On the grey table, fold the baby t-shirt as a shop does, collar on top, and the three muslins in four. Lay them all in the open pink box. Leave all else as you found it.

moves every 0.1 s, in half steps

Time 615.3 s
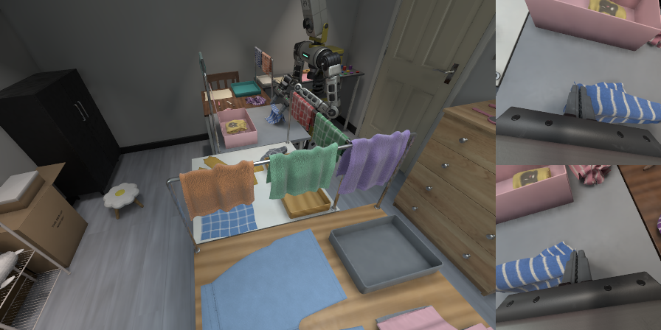C539 R537673655440579488480500598001e599656722 L547673605439579488481500598002e632656569

hold
hold
L500500500498500499524
hold
hold
L500500500
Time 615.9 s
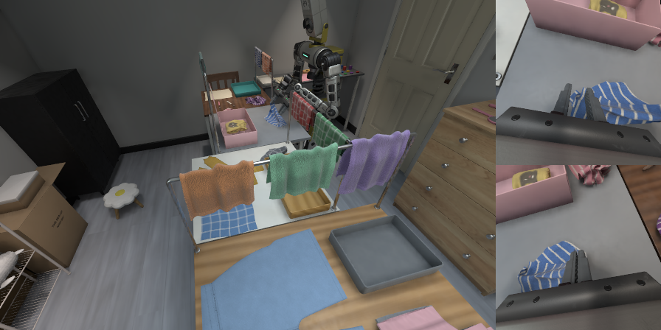C539 R537673655440579488480500598001e599656722 L547673605440579488481501598026e632656569

hold
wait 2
L501500498
R499498497 L501500494
R498492495 L502498487
R495488493 L504496479
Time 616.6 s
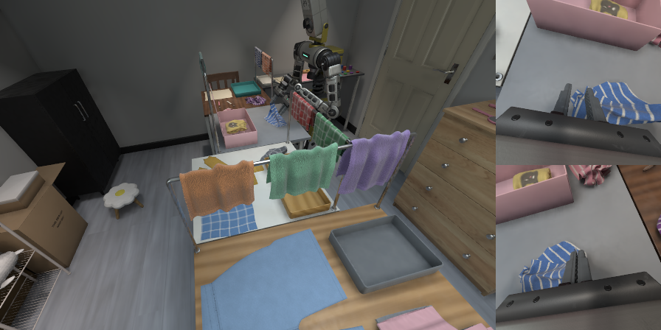C539 R537672654440579488480500598001e598656721 L547673604440579488481501598026e633656568

R492482489 L505498478
R490474484 L505500482
R489468481499500502500 L504500484
R487462478498498504500 L504500484502502501500
R486458475499496506500 L503502486
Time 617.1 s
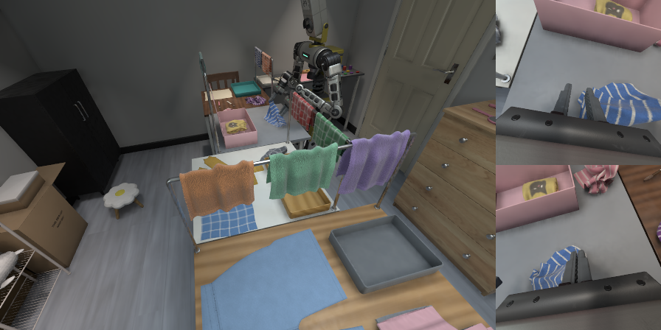C539 R534664650439578487479500598001e594658713 L549672598439579488481500598026e636653563

R484458474498496508500 L502502487500504500500
R484456474498496508500 L501502489
R484456474498496508500 L503504490500504500500
R481456475497496510500 L502504492500506500500
R481454475497496510500e463496470 L502502492500506500500
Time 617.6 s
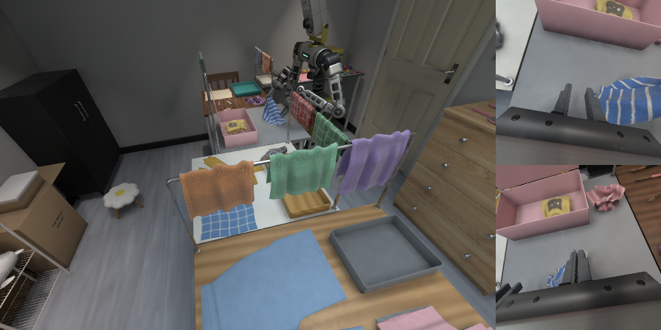C539 R529652643433573483475500597001e586659703 L549673596439579491485500599026e637651558

R481454475498494508500 L502502492500504500500
R480456478498494508500 L502502492500504500500
R479456480498496508500 L502502492500506500500
R479456480497496505500 L500502491500506500500
R479458480497496505500 L500502491501504498500
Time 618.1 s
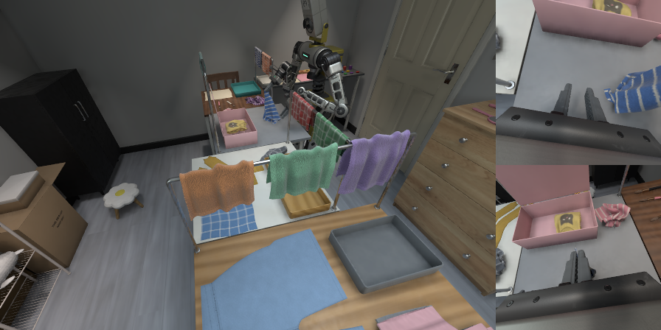C539 R524640636429567478471500596001e576657694 L549674593439579494490500600026e639648554

R478458482498498508500 L500502491499504497500
R477458484498496508500 L501500494500504500500
R475458483497496505500 L501500494500504500500
R475456483497496505500 L499502493501506498500
R474456485499496506500 L497502492501506498500
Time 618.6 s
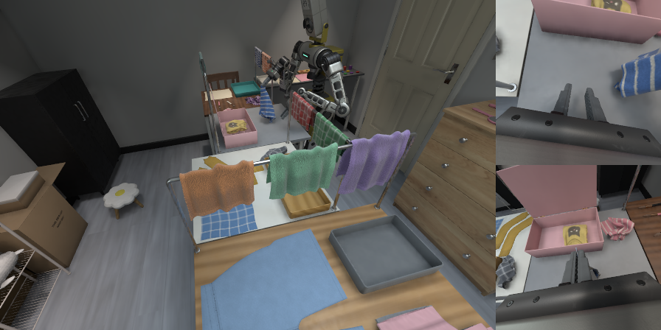C539 R517628632426562475468500595001e568652686 L550674591439580497495500600026e639646550

R474458485499496506500 L500502491499504497500
R473458486496498507500 L499502493499504497500
R473460486496498507500 L498502495500506500500
R475464487497496505500 L498502495500506500500
R480470490498496504500 L500502496499504497500
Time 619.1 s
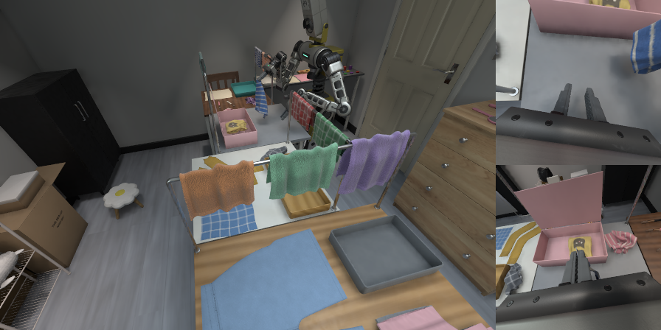C539 R510617628424558471465500594001e560647680 L549675589440580500500500600026e639643547

R483476494498498504500 L499500497
R488484496e483488498 L499500497500502500500
R493490496
R496496498
hold
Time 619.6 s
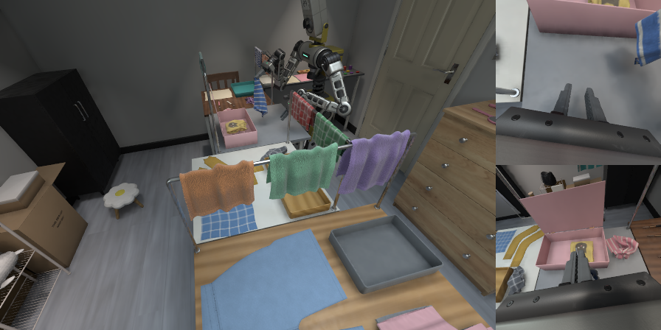C539 R507613626423556470464500593001e556644678 L549675589441581501501500600026e638643546

R500498500
hold
R500500500
hold
hold
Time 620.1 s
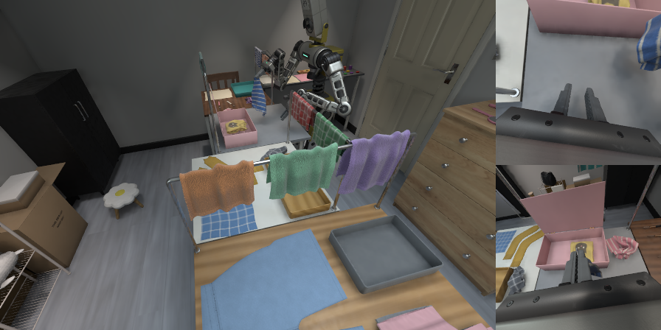C539 R507612626423556470464500593001e556644678 L549675589441581500501500600026e638643546

hold
hold
hold
hold
hold
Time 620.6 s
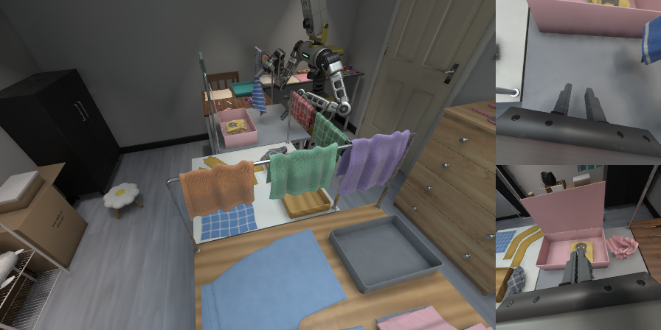C539 R507612626423556470464500593001e556644678 L549675589441581500501500600026e638643546

hold
hold
hold
hold
hold
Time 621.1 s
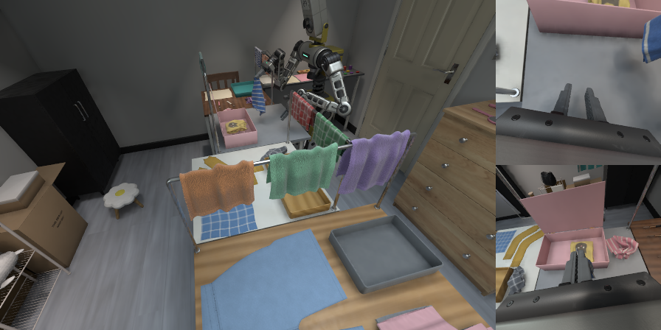C539 R507612626423556470464500593001e556644678 L549675589441581501501500600026e638643546

hold
hold
hold
hold
hold
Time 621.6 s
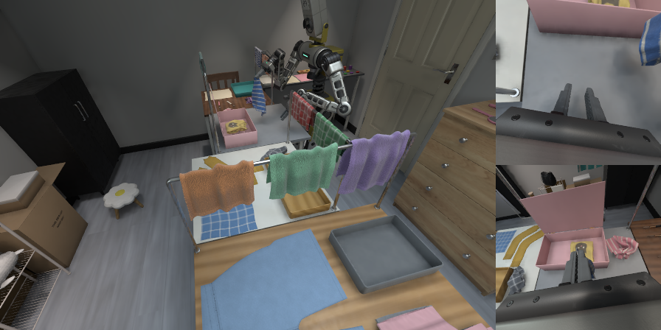C539 R507612626423556470464500593001e556644678 L549675589441581500501500600026e638643546

hold
hold
hold
hold
hold
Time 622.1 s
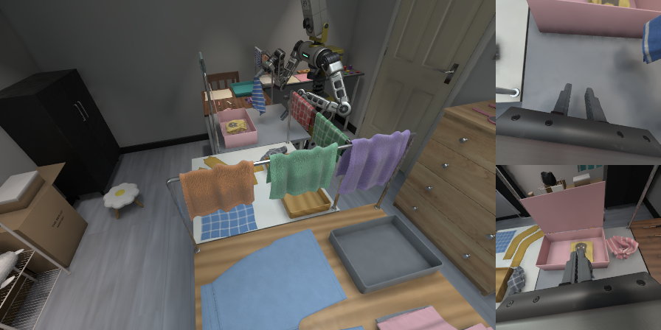C539 R507612626423556470464500593001e556644678 L549675589441581500501500600026e638643546

hold
hold
hold
hold
hold
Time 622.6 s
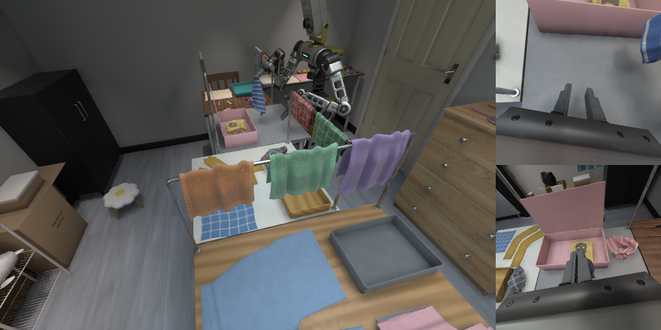C539 R507612626423556470464500593001e556644678 L549675589441581500501500600026e638643546

hold
hold
hold
hold
hold
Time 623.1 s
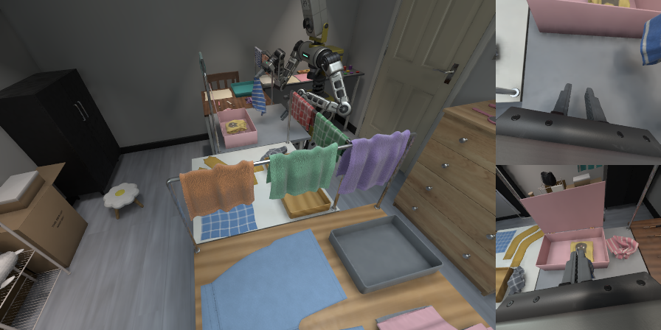C539 R507612626423556470464500593001e556644678 L549675589441581500501500600026e638643546

hold
hold
hold
hold
hold
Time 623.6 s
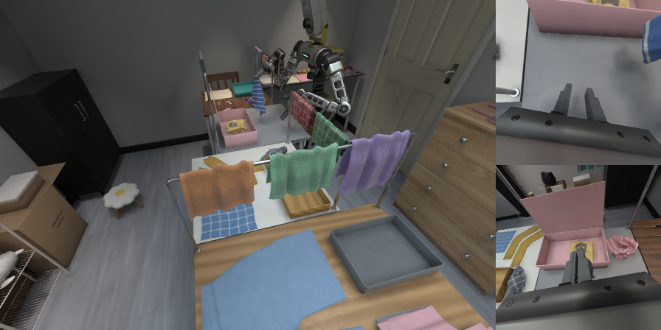C539 R507612626423556470464500593001e556644678 L549675589441581500501500600026e638643546

hold
hold
hold
hold
hold
